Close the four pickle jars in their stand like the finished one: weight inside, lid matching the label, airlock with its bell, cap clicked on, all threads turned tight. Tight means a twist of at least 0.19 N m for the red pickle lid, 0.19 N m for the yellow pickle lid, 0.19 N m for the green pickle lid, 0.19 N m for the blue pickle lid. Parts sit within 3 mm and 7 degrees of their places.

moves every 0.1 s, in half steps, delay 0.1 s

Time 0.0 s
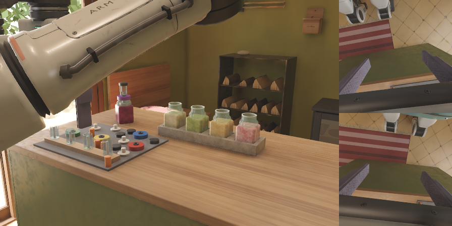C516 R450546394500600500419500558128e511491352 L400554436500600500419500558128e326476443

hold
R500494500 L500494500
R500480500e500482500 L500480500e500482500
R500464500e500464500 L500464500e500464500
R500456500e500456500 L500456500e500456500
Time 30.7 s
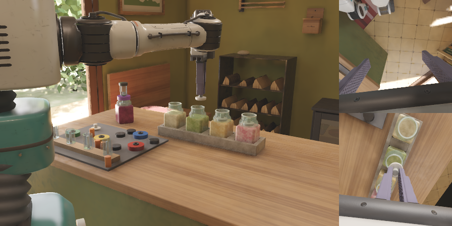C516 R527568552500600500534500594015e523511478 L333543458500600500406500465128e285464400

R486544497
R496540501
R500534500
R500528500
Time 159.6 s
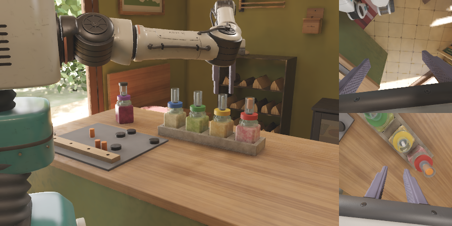C516 R542562522502599489600499508039e532517459 L333543458500600500406500465128e285464401

R396530492501482503500
R394534493503482503500
R394536493503480503500
R396536492503480503500
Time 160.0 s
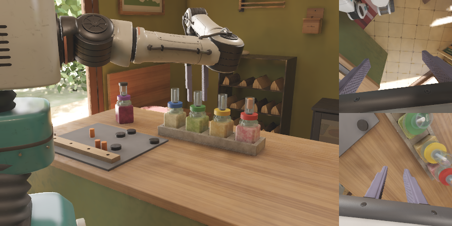C516 R519568521503600492598499522039e533521456 L333543458500600500406500465128e285464401

R396538492503482503500
R395540492503482503500
R396540494503482503500
R396542494502482505500
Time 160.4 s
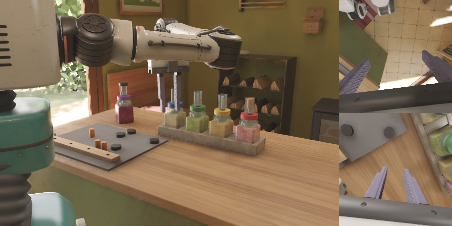C516 R497576519504600494593499536039e532520458 L333543458500600500406500465128e285464401

R396542494502480505500
R396540494503480503500
R398540495505482504500
R398542493505482504500e454434568
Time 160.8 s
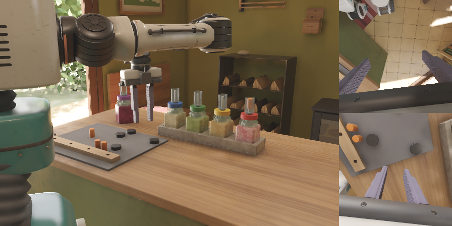C516 R474585518503600497587499549039e528511468 L333543458500600500406500465128e285464401

R396540492502480505500e435422579
R398536495502480505500e418422581
R407534494503484503500e410432574
R425524496503488503500e418448555
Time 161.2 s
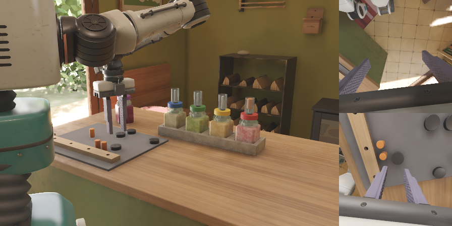C516 R452594516501600499579500561039e514495485 L333543458500600500406500465128e285464401

R450512497503492503500e446470531
R478504501501496503500
hold
hold
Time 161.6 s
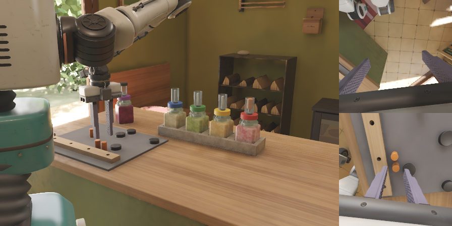C516 R443597515501600500576500565039e502488494 L333543458500600500406500465128e285465401

hold
hold
hold
R501498504
hold
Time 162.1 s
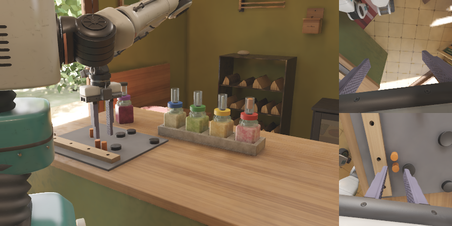C516 R443596515500600500576500565039e502488494 L333543458500600500406500465128e285465401

hold
hold
R500504500
R500512500
R500524500e486496510
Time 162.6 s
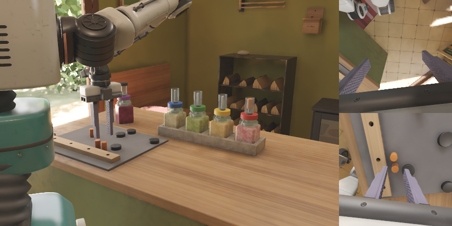C516 R443597516500600500576500565039e502488494 L333543458500600500406500465128e285465401

R501530498e476490513
R500524500e481494510
R500514500
R500506500
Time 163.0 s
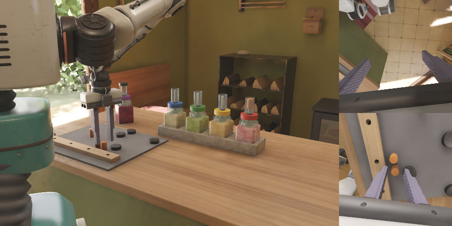C516 R443602516500600500576500565039e498487496 L332543458500600500406500465128e285464401

hold
hold
R500500500500500500472
hold
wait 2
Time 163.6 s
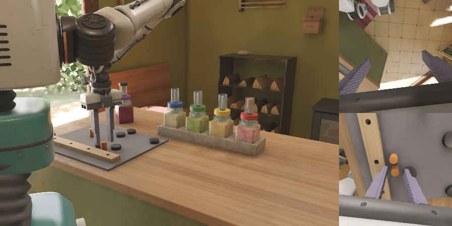C516 R443603516500600500576500565036e498487497 L333543458500600500406500465128e285464401

hold
hold
R500500500500500500492
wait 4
R499500497
hold
hold
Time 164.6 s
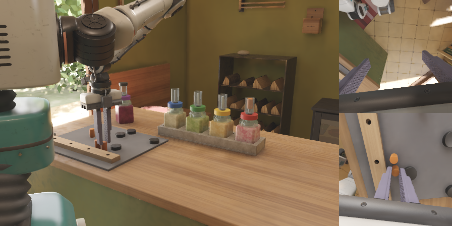C516 R443603515500600500576500565019e498487497 L333543458500600500406500465128e285464401

hold
R506478502500504500500
R518452504500508500500
R543436511500514500500
R567432516501520498500
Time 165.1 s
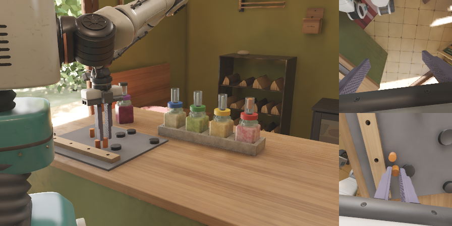C516 R445598516500600500578500563019e501485493 L332543458500600500406500465128e285464401

R582436519501522498500
R591440520501522498500
R594446521499524497500e572552430
R596450522499524497500e560570439
